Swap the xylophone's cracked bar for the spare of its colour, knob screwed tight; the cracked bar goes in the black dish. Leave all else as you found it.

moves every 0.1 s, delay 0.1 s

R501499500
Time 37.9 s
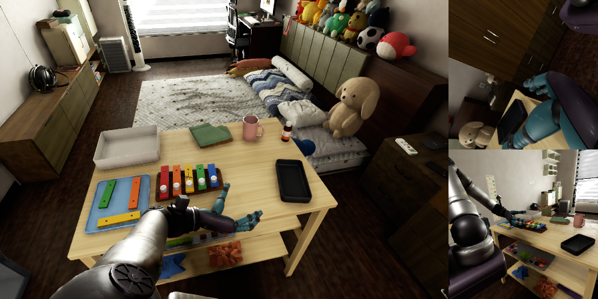C541 R511626342561509579574530439096t515488623i521606624m504606625r487607622l472604602e473555259

Rm500498500
Ri498500500m500481499r500489501l500498501
R501500499i496500500m500456485r500458494l502476507
R501500499i495500500m502444462r502436467l506446496
Rm502458456r503448447l507439468
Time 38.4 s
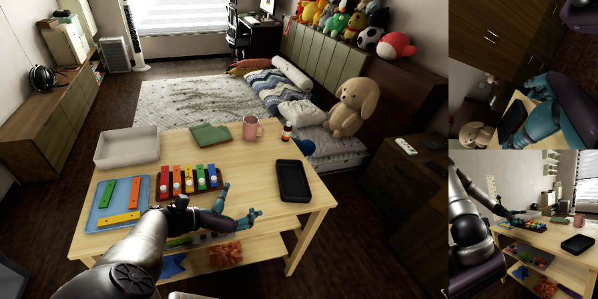C541 R511626342561509579574530439081t515488623i517606624m504562610r488564614l474578609e473555259

Ri498500500m502482468r502476456l504462454
Rl502488463
Rm500499494l500500483
Rm500500496r500501495l501500494
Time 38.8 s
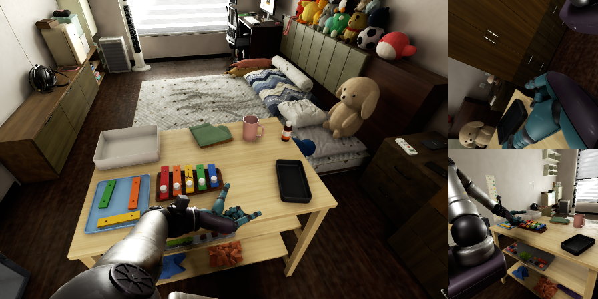C541 R511626342561509579574530439072t515488623i516605624m506544578r490540570l478539562e473555259

Rr500501496l500500498
R501499500502500501500m500500498
R501499500504501502500
R500498500506501503500
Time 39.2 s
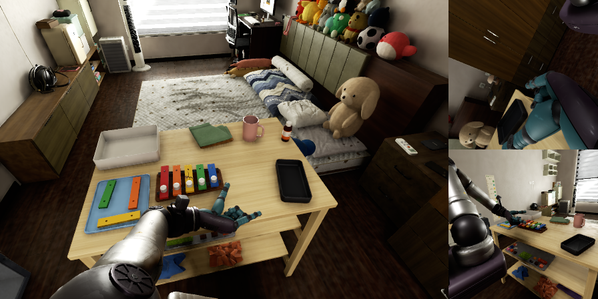C541 R511626342561508579573531440072t515488623i516605624m506544574r490540567l478539560e473555259

R499498500509502504500
R499498500512502506500e502498500
R498498500515503508500
R498497500518504510500e504496500
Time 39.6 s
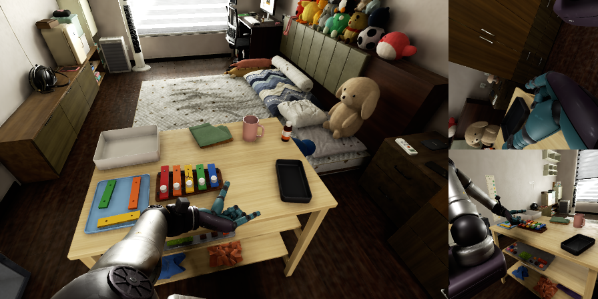C541 R510625343563503578570542442072t515488623i516605624m506544574r490540567l478539560e474554259

R497497500521504511500e503497499
R497497500524505512500
R496497499527506514500e504497499
R496497499529508515500e504496499
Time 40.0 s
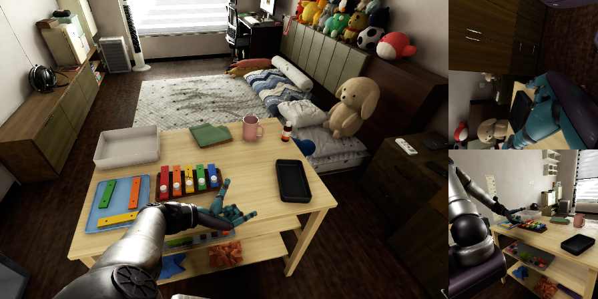C541 R509624343566494575563560450072t515488623i516605624m506544574r490540567l478539560e474554259

R495497499532509517500e505495499
R495498499534510519500e505496498
R494499499536511520500e505496498
R493500499537512522500e506495497
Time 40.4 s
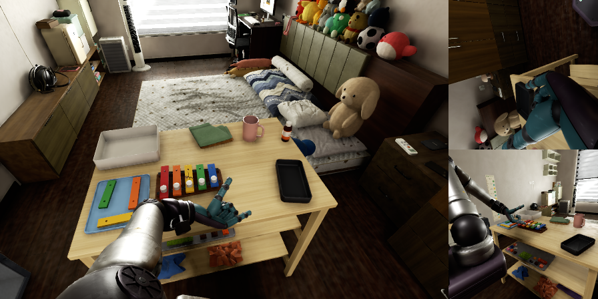C541 R508623342576482562543586472072t515488623i516605624m506544574r490540567l478539560e476552258

R493501499538513523500e506495498
R491502499539515525500e506495497
R490503499540516526500e506495497
R488504500541517528500e506495497
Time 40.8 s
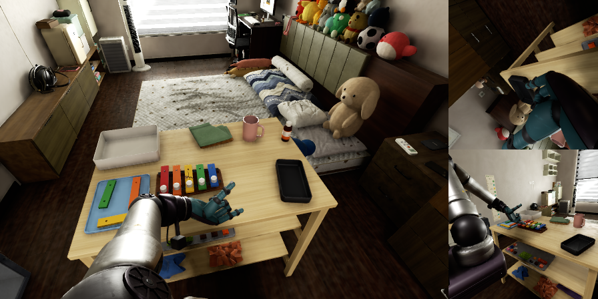C541 R505624341589481542518598506072t515488623i516605624m506544574r490540567l478539560e478551257

R487504501542519529500e507494497
R485505502542520530500e507494498
R483505503541522531500e507495498
R481506504541522532500e507495498
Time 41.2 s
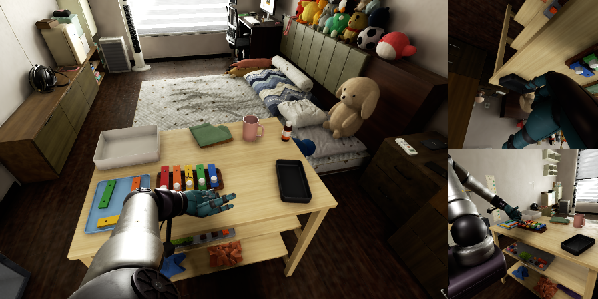C541 R501626341598498517494588547072t515488623i516605624m506544574r490540567l478539560e480549256

R479505505540523533500e507495497
R478505507540524534500e507494497
R476503508539525535500e507495498
R475502510538526535500e507495498
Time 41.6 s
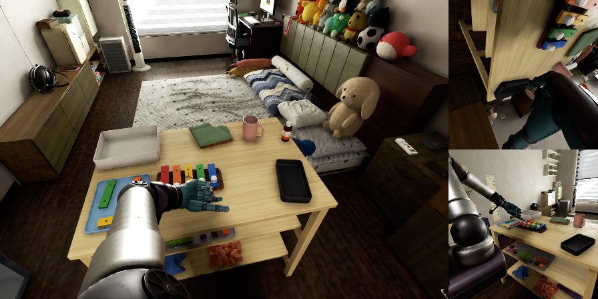C541 R494629342596529498484556581072t515488623i516605624m506544574r490540567l478539560e483547256

R474501511536526535500e507495498
R473499512534527536500e507495498
R473497513533527536500e507495498
R473494514531527536500e507495498
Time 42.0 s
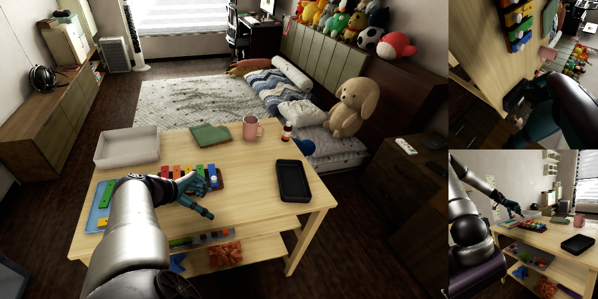C541 R485630345576564491496518598072t515488623i516605624m506544574r490540567l478539560e485545255

R473493514529526535500e507496498
R474491514527526534500e506496498
R475490515526525533500e506496498
R477488515524525532500e506496499
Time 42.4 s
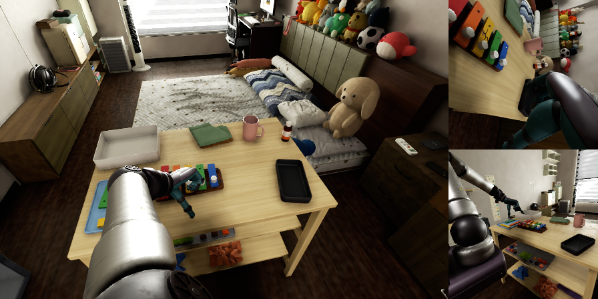C541 R475629350546589498522491597072t515488623i516605624m506544574r490540567l478539560e487544254

R479487514522523531500e506496499
R481486513520522530500e506496498
R483486512518521529500e505497498
R484486511517520527500e505497499
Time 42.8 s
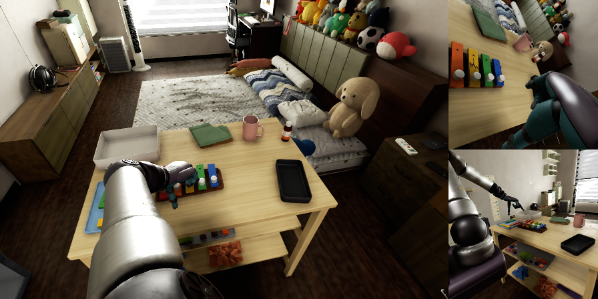C541 R468626355517598511549482586072t515488623i516605624m506544574r490540567l478539560e489543254

R486486510515519525500e504498499
R487486509513517523500e504498499
R489487509511515521500e503498499
R491488507510513518500e503498499
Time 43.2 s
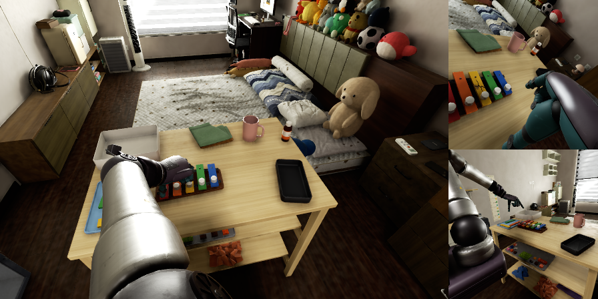C541 R462621358495597525568485572072t515488623i516605624m506544574r490540567l478539560e490542254

R494490506508511515500e503498500
R495491505507509513500e502499500
R496493504505507510500e501499500
R497494503504505508500
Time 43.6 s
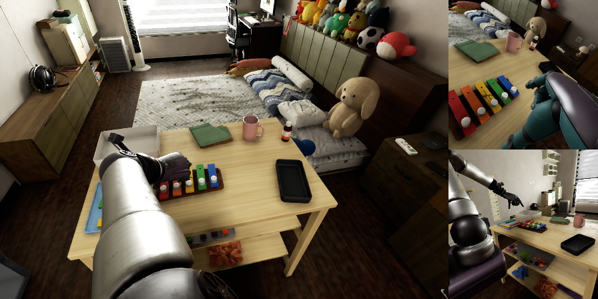C541 R460619361484593533577491563072t515488623i516605624m506544574r490540567l478539560e491541254

hold
R500498500501502503500
hold
hold
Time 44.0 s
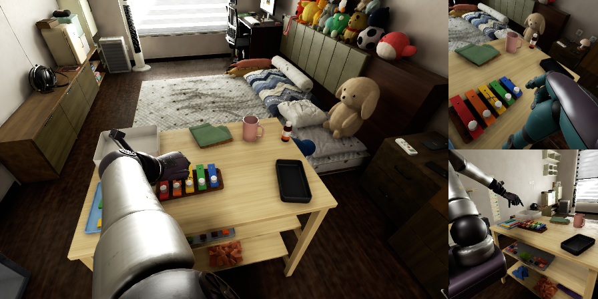C541 R459618361481591536579493561072t515488623i516605624m506544574r490540567l478539560e491541254

hold
hold
hold
R502499499
R503498499
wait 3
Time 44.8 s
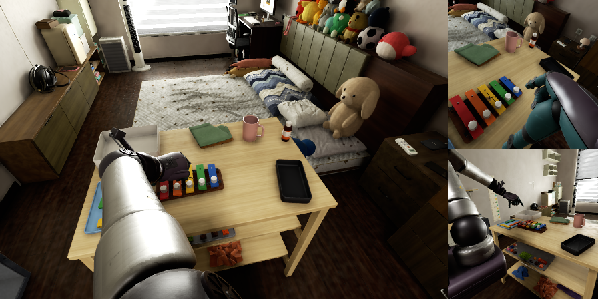C541 R459618361481591535579493560072t515488623i516605624m506544574r490540567l478539560e492541253

R501500500t500501500i500499500
R502500505498503500500t500512501i500489501
R502501510495507500500i500488501
R503502518491513500500t500515501i500485501
R504503523488516501500t500513500i500486500
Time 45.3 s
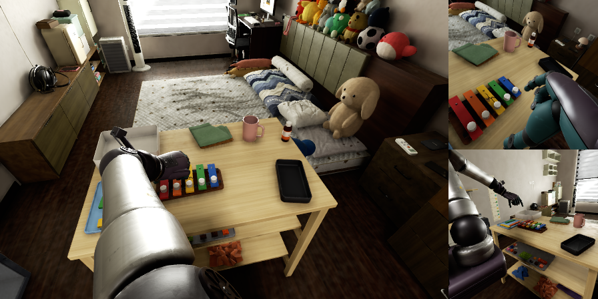C541 R459618363482592534582495557055t515499624i516594625m506544574r490540567l478539560e489542257

R505504528487519500500t500513500i500486500
R505504529486520500500t500513500i500488500
R505504530486521499500t500512500i500488500
R505504529486522499500t500510500i499495500
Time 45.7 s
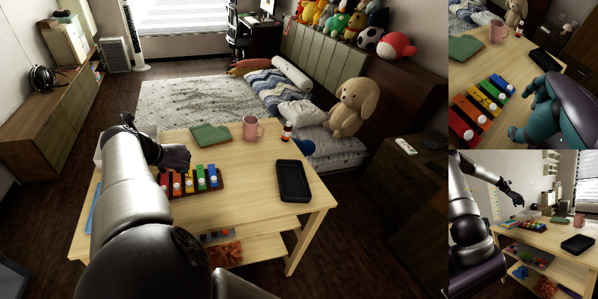C541 R461619371488596524591501540032t515514624i516578625m506544574r490540567l478539560e481549270

R505504530486522498500t500507500i499496500
R505505529486522498500t500502500i500497500
R505505529487521497500t500499500i500499500
R505505528488521497500t501507499i501491499m500500499r500500498l501500499
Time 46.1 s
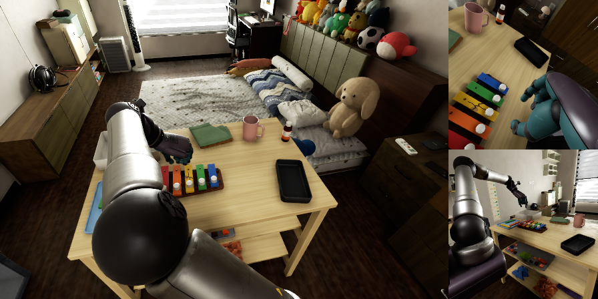C541 R462621379495599512598503517021t515522624i515572625m506543574r490540567l478539560e475560288

R505504524490518497500t500501500i500499500m500500501r500500499l501500500
R504503519492514497500t501508499i501492499m500500499r500500499l501500499
R503502511495509498500t499498500i499503500m500500501r500500501l500500501
hold
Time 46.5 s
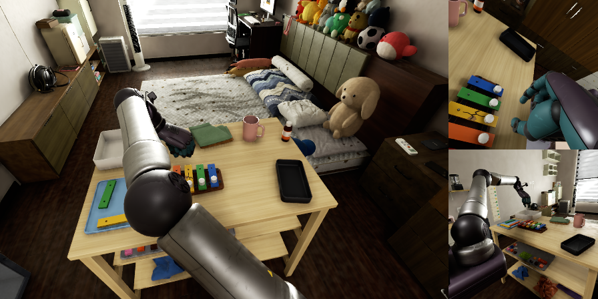C541 R463622386500600502600500499014t516526624i516567625m506543574r490540566l479539559e474571304

R502500501499502500500
hold
Rl500500499
hold
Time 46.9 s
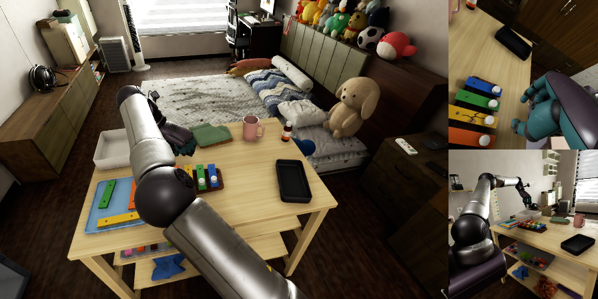C541 R464622387500600500600500496019t515523624i515571625m506543574r490540567l479539560e475572306

hold
R501503499e500506501
R501509499e500513501
R501519499e500522501
R501528499e499528501
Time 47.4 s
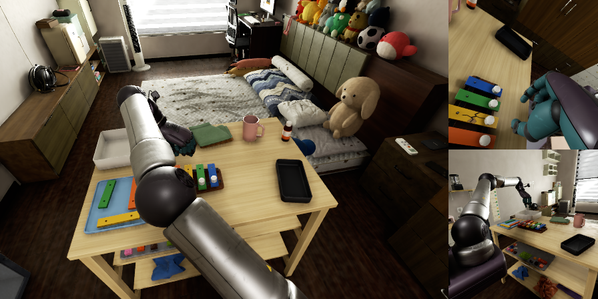C541 R464623387500600500600500496019t515523624i515571625m506543574r490540567l478539559e474573306

R501534499e499531500
R501533498e499531500
R501532498e499532501
R502530499e500532501
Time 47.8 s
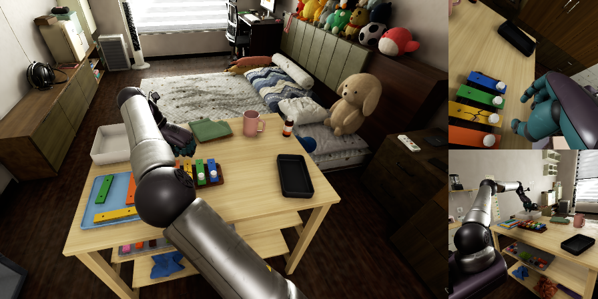C541 R463624387500600500600500496019t515523624i515571625m506543574r490540567l478539559e474574306

R502529499e500532501
R502529499e500532501
R501529499e500532501
R501527499e500532502
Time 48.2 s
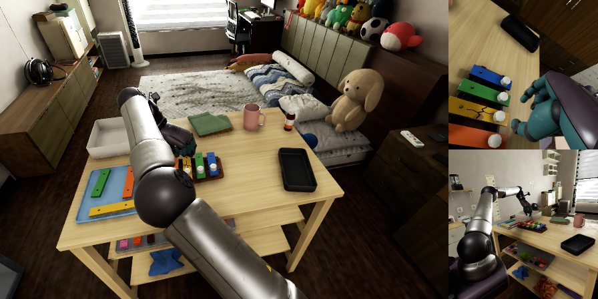C541 R464624387500600500600500496019t515523624i515571625m506543574r490540567l478539559e474574306

R501521499e501529502
hold
hold
hold
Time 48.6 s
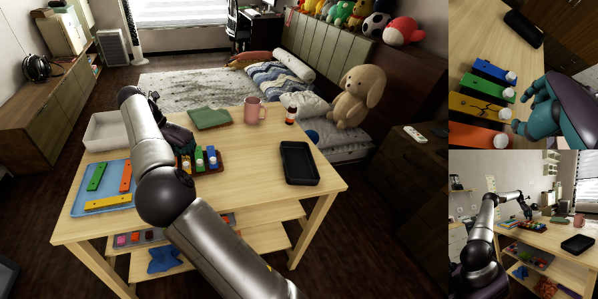C541 R464622387500600500600500496019t515523624i515571625m506543574r490540567l478539559e475572306

hold
R501501499
R501509500
R502517501
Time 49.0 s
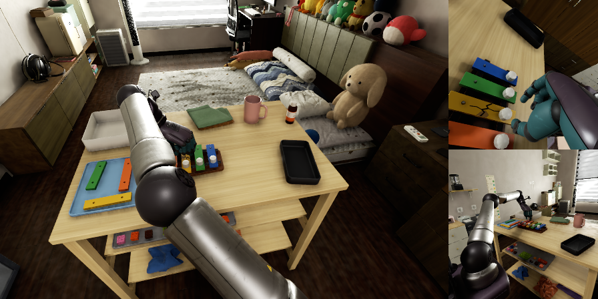C541 R464622387500600500600500496019t515523624i515571625m506543574r490540567l478539559e475572306

R502524502
R503527503
R502526502
R502522501
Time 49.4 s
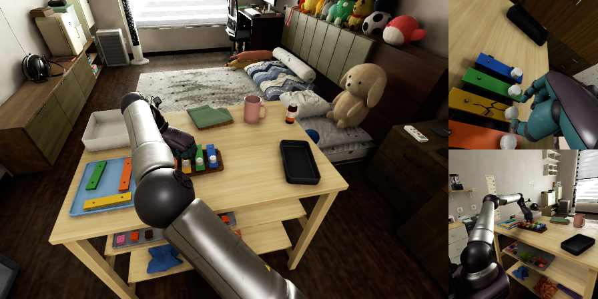C541 R464629388500600500600500496019t515523624i515571625m506543574r490540567l478539559e474574306

R501514499
hold
hold
Rt500504500i500495500
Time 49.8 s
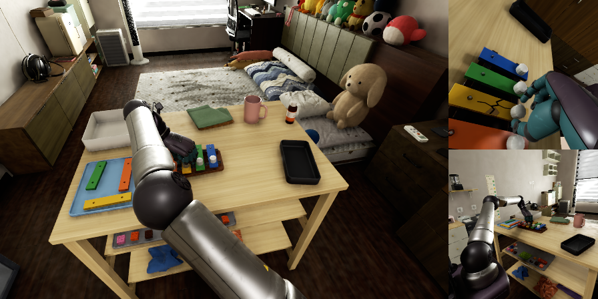C541 R464634388500600500600500496019t515523624i515571625m506543574r490540567l478539559e473575306

Ri500491500
Rt500504500i500496500
Rt500503500i500496500
Rt500503500i500501500
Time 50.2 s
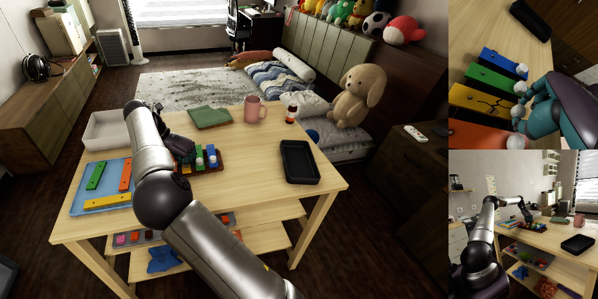C541 R464634388500600500600500496011t515528624i515565625m506543574r490540567l478539559e473575306

Rt500503500
Rt500501500i500498500r500500499
Rt501506498i501492498m500500498r500500498l501500499
Rt501509497i502489497m500500497r500500497l501501497
Rm500500497r500500497
Rt500509498m500500497r500500497l501501497
Ri501490498m500500497r500500497l501500498
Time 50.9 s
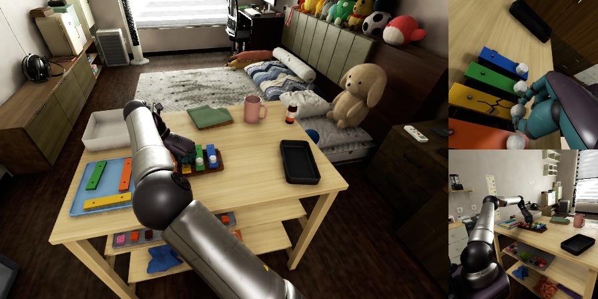C541 R464634388500600500600500496009t515529624i516563625m506543571r490540563l479540556e473575306

Rt501510498m500500497r500500497l500500498
Ri501490497m500500497r500500497l500500498
Rm500500497l500500498
Rt501511497m500500497r500501497l500501498
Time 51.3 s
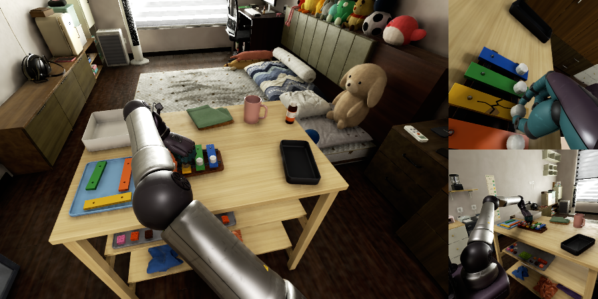C541 R464634388500600500600500496009t515529624i516563625m506544567r490540559l479540553e473575306

Ri501489497m500500497l500501498
Rm500500497r500501498
R501500499500497500500t501512497m500501498r500501498l500501499
R501500499500493500500m500501498l500501499
R501500499500489500500i502488496m500501499r500501499
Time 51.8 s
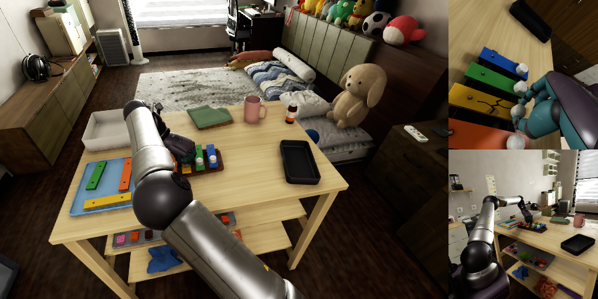C541 R464634388500600500600500497009t515529624i515563625m506544564r490542557l478541551e473575306

R501500499500485500500r499501499
R501500499500481500500t501513497
R501500499500477500500i502488496
R501500499500470500500
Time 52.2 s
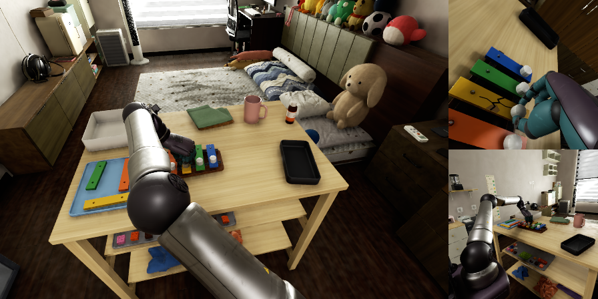C541 R464634389500600500599500513009t515529624i515562625m506545563r490542556l478542551e472570301

R502499499500463500500
R502499499500451500500
R502498499500440500500
R501498499500432500500
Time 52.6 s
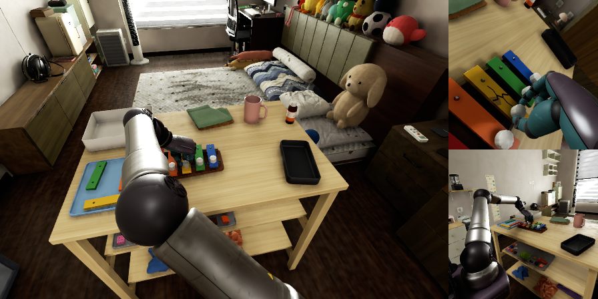C541 R464634389500600499586500551009t515529624i515562625m506545563r489542556l478542551e476560291

R501498498501428500500
R501498498501427501500
R502498498501427501500
R502497498501433501500
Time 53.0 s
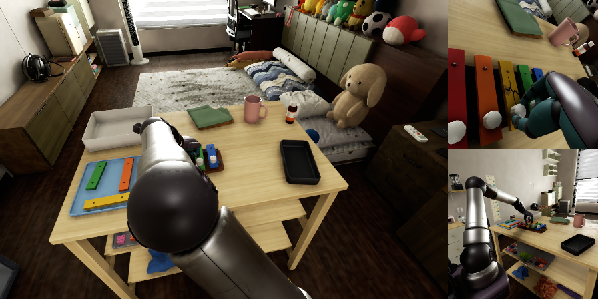C541 R464634389500600498528502596009t516529624i515562625m506545563r489542556l478542551e492545287

R502497498502440501500
R502497499502447501500
R502497499502450501500
R503497499501451501500
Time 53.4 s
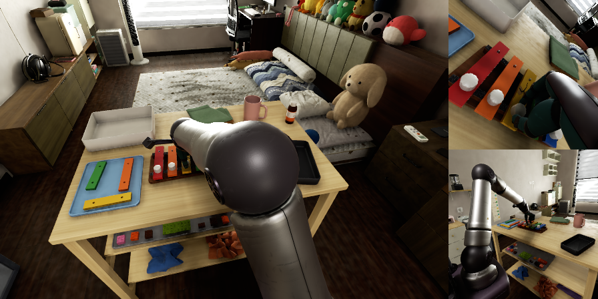C541 R464634388501600498471502596009t516531624i515563625m506545563r489542556l478542551e508539293

R503497500501450501500
R503497500500443501500
R502497500500436502500
R502497500499430502500
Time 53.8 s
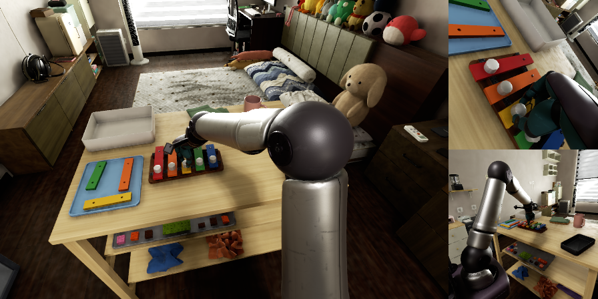C541 R464634388503600500422502562008t515531624i515564625m506545563r489542556l478542551e531543309

R503497500499428503500
R503498501499427503500
R503498501499426503500
R503499500499426502500
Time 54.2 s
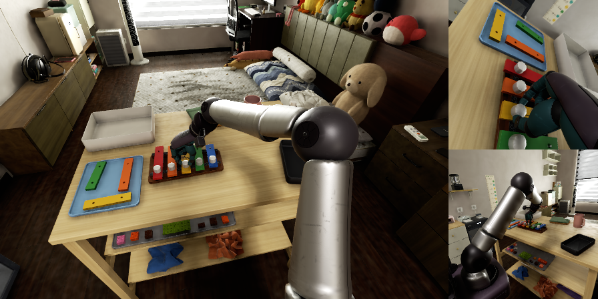C541 R463634388501600500400501491009t515530624i515563625m506545563r489542556l478542551e539559327

R503499500499428501500
R503499500499435500500
R503499500499446500500
R503499499499464500500
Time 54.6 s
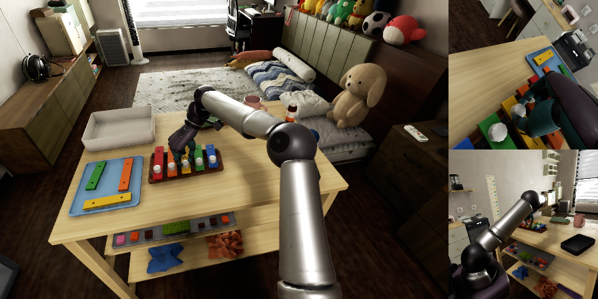C541 R464634388500600501432500426009t516530624i515563625m506545563r489542556l478542551e527577339

R503499499499480499500
hold
hold
hold
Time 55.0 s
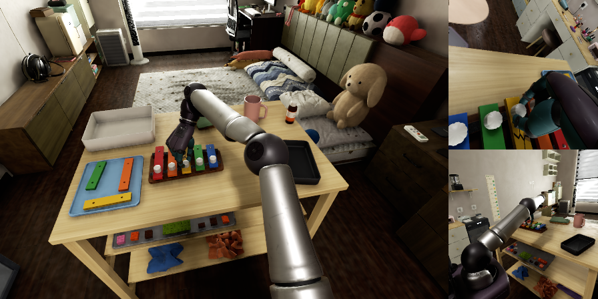C541 R464634388500600500452500412009t515531624i515564625m506545563r489542556l478542551e521581340

R502499499500500500500
Rt501509497i502489497
R502499499500502500500t500503499i500496499
R501498500500506500500t500499500i500501500
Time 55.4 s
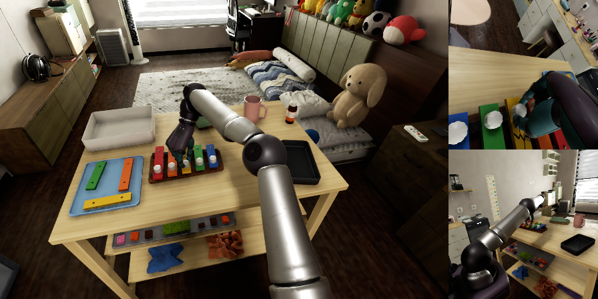C541 R464634388500600500452500412009t514531624i515564625m506545563r489542556l478542551e521581340

R501498500500517500500t500497500i500503500
R501498499500531500500t500495500i500504500
R501497499501549500500t501496500
R501497498501563501500
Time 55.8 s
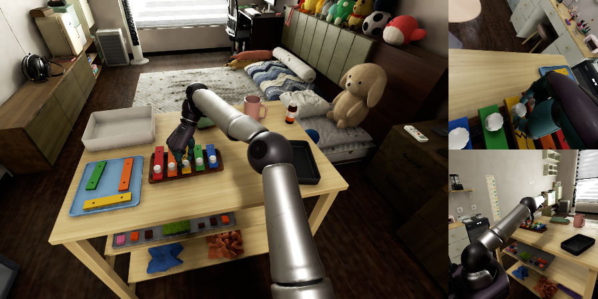C541 R464634388501600500436500423015t514527624i515568625m506545563r489542556l478542551e529575338

R501497498500573501500t501498500m500499505r500498503l500499501e544435456
R502498498500578501500m500499506r500498506l501498505
R502498499500580501500m500500506r500499505l500498504
R503498499501579501500m500500504r500500503l501499506
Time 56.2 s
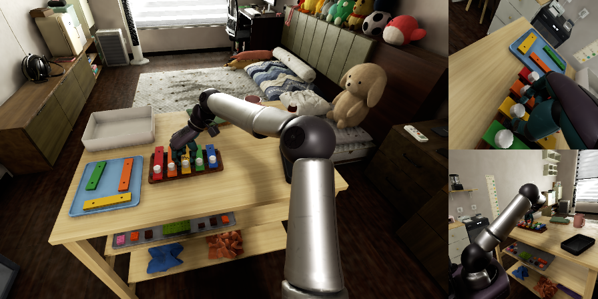C541 R463633388501600500401501486017t515525624i515569625m506544568r490540560l478540554e539556324

R503498499501575501500m500501504r500500502
R502498499501569501500m500500502l501499504
R502498500501564501500m500500502r500500502l500500502
R501497500502558501500m500500502r500500502l500500501
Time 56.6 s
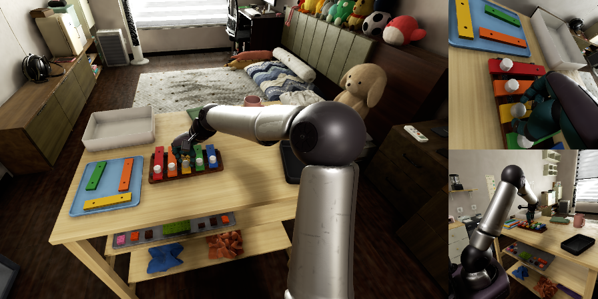C541 R464634388502600498415502552017t515524624i515569625m506544571r490541563l479539558e533544310

R501496500502554501500r500500502
R500496499502552500500m500500502r500500502
R500496500502553500500
R500496500502554499500
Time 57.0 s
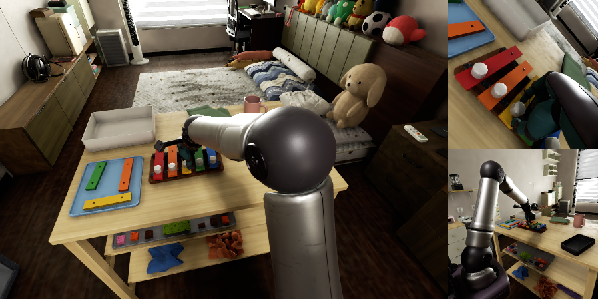C541 R464634388500600498465502594017t515524624i515569625m507544573r490540565l478539559e510539294

R500496500502559499500
R500496500502566499500
R500497500502573499500
R499497499502577498500
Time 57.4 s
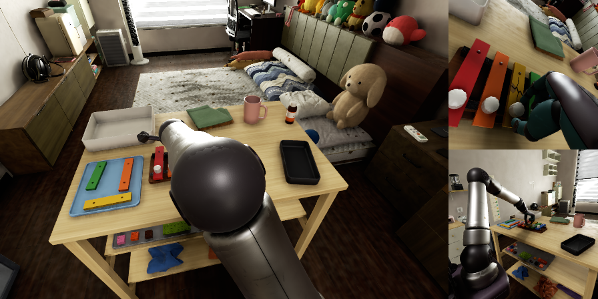C541 R465634389499600498527503596017t515524624i515569625m507544574r490540566l478539559e489547287

R499498499502579498500
R498499498501579498500
R498500497500574498500i500495500
R499501496500563498500t501500500
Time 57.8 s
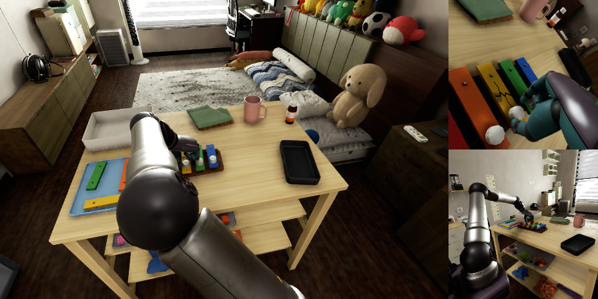C541 R465633389499600500589501546018t515523624i515569625m507544574r490540566l478539559e474564296

R499501496499547499500i500495500
R500501496499529499500t500502500i500498500
Rt500507499i501495498m500500499r500500499l501500499
Rt500505500i500498500m500500501r500500501l501500500
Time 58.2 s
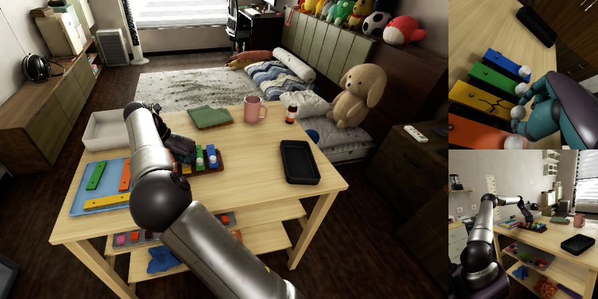C541 R464634388500600501600500498015t515524624i515564625m507544574r490540566l478539559e473574306

R500499498t500499500i500501500
Rt500503500i500497500m499500500r501500500
Rt500507498i501492497m500500497r500500497l500500498
R501499499500498500500t501511498i502488497
R501499499500495500500m500500497r500500497l501500497
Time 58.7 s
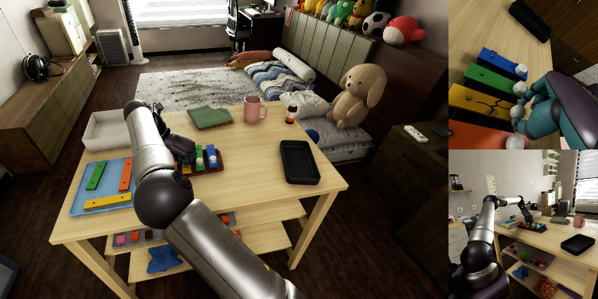C541 R464634388500600500600500495011t515527624i516562625m506544573r490540564l479539558e473575306

R501498499500488500500m500500497r500500497
R501498499500477501500t501510497m500500497l501501498
R501498499500462501500m500500497r500500497l500500498
R501498499500446501500i501490497m500500497l500500498
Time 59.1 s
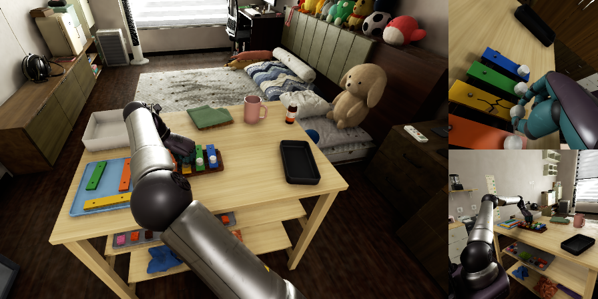C541 R464634388500600500600500510010t516528624i516561625m506544569r490540561l479540555e473570301

R501497499501434500500m500500497r500501497l500500498
R501497499501427500500
R501497498501423500500m500500497r500501497l500501498
R501497498501422500500
